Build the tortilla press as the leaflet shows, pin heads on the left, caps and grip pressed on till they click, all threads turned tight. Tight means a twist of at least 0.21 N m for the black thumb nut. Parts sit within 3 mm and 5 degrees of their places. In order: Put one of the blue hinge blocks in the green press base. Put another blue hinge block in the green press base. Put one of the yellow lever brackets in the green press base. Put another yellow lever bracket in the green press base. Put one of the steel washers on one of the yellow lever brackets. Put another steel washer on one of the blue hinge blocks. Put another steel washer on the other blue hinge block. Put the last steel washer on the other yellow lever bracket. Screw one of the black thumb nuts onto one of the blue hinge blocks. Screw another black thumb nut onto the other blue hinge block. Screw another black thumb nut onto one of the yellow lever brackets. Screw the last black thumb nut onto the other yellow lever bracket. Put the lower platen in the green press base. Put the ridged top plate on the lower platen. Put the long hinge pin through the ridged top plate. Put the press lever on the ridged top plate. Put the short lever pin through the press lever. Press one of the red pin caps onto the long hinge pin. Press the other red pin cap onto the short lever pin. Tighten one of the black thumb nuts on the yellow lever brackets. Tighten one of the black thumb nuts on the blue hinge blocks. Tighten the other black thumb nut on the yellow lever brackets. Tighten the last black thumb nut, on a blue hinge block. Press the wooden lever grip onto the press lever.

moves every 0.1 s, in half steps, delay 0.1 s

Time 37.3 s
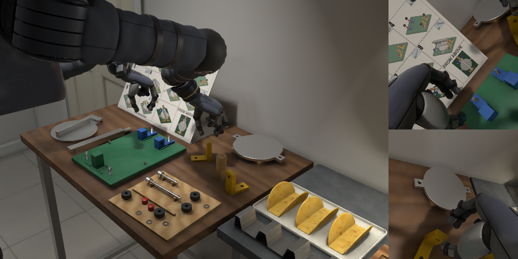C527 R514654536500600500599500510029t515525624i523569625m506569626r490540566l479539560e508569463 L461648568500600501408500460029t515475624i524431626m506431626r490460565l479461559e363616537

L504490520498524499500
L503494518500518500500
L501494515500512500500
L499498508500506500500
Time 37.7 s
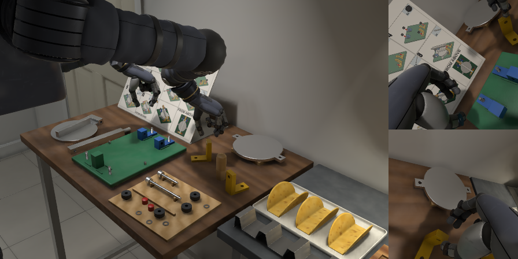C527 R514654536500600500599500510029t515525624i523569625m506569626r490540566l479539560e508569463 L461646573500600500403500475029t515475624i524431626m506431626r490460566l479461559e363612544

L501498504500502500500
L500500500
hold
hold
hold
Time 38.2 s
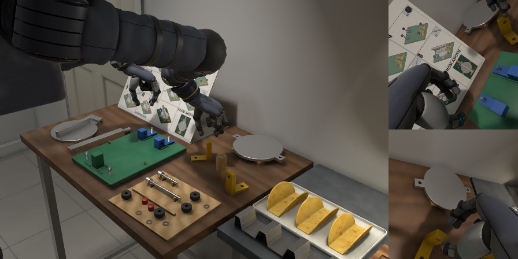C527 R514653536500600500599500510029t515525624i523569625m506569626r490540566l479539560e508569463 L461646574500600500403500477029t515475624i524431626m506431626r490460566l479461559e363611546

R501514498
R501530498
R500538500
R499534502500498500500
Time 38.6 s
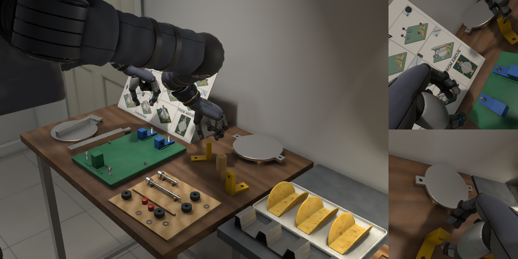C527 R514658535500600500599500510029t515525624i523569625m506569626r490540566l479539560e507571463 L461646574500600500403500477029t515475624i524431626m506431626r490460566l479461559e363611546

R500520500
R498508499
R500500500
hold
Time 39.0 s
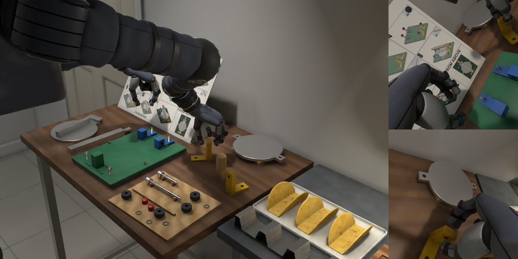C527 R514661536500600500599500511029t515525624i523569625m506569626r490540566l479539560e505574463 L461646574500600500403500477029t515475624i524431626m506431626r490460566l479461559e363611546

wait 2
Rt500505500i500497501m500494500
hold
Rt500505500i500496500m500494500
Rt500505500i500493500m500494500
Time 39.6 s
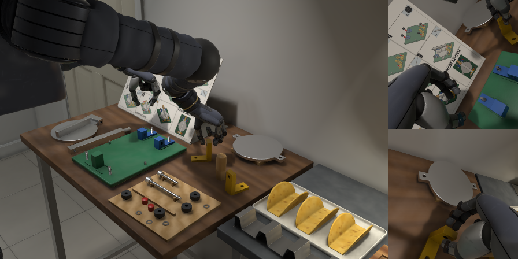C527 R514661536500600500599500511021t515529624i523566626m506564626r490540566l479539560e505574463 L461646574500600500403500477029t515475624i524431626m506431626r490460566l479461559e363611546

Rt500504500m500494500
Rt500504500i500494500m500494500
Rt500505500i500493499m500498499
Rt500500499i500494500
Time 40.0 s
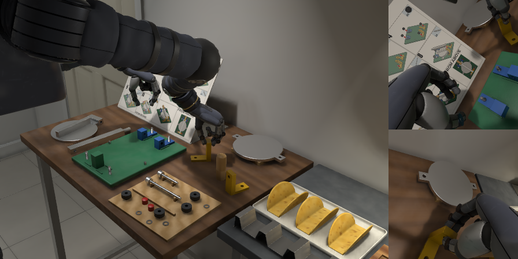C527 R514661536500600500599500511012t515532625i523559626m506558626r490540566l479539560e505574463 L461646574500600500403500477029t515475624i524431626m506431626r490460566l479461559e363611546

Rt500503499i500498500m500497499
Rt500508497i499497498m500494498r500500499l500500499
Rt501513497i499496498m500493498r500500497l500500497
Rt501515496i499495498
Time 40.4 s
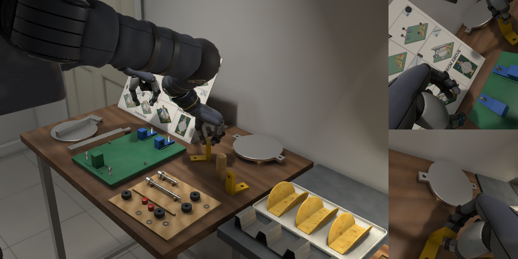C527 R514661536500600500599500511010t515532624i524557626m507557626r490540565l479539559e505574463 L461646574500600500403500477029t515475624i524431626m506431626r490460566l479461559e363611546

R494486498500498500500t501514496r500500497
R485460495500494500500t501513496r500500497l501501498
R467446491500478500500i499494498m499493497l501501498e532458485
R447448483500456500500r500500497l501501498e540452475
